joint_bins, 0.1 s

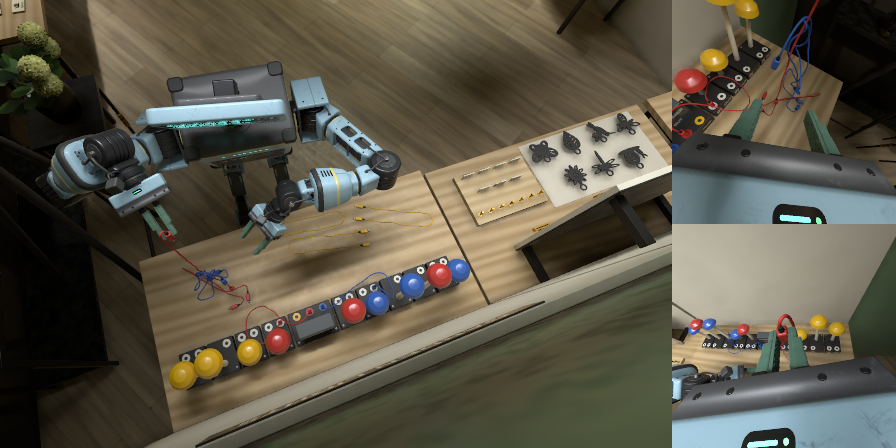R joints 152 42 -65 97 87 -90 41, 502 -180 1409, 79 29 -54, 34 -94 -1, 13. L joints 126 34 -85 122 76 -50 35, 459 -40 1094, 35 -70 -62, -90 -45 0, 60. Torso joints 410. Base. Camera 848 85 2208, -33 13 -94, 24 97 5

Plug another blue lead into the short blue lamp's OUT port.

128 128 128 128 128 128 128 0 128 127 128 127 128 128 128 138 128 128 128 128
